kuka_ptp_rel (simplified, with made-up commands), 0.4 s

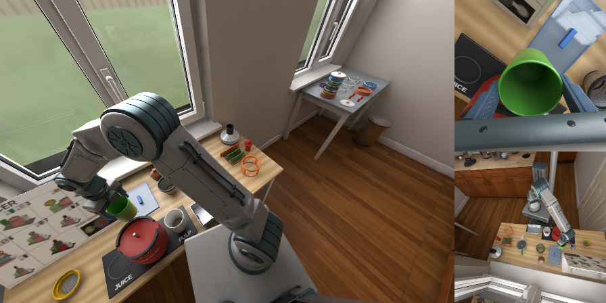R joints -41 36 17 97 -13 49 5, 380 428 179, 0 0 -100, 85 -52 0, 79. Torso joints 486. Base. Camera -4 120 775, 61 -26 -75, -39 -92 0

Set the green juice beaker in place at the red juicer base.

PTP_REL {A1 -9.95, A2 3.94, A3 0.21, A4 -3.74, A5 -1.79, A6 -0.02, A7 7.66}
GRIP(73.0)
